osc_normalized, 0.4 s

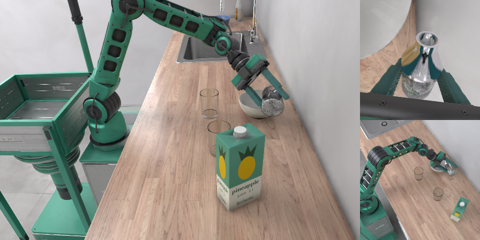R 936 -231 120, 56 -65 -51, 60 -10 79, 66. Camera 749 -1048 601, -14 83 -54, 99 11 -9

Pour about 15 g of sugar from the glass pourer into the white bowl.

[0.003, 0.068, 0.003, -0.231, 0.296, 0.266, 0.13]
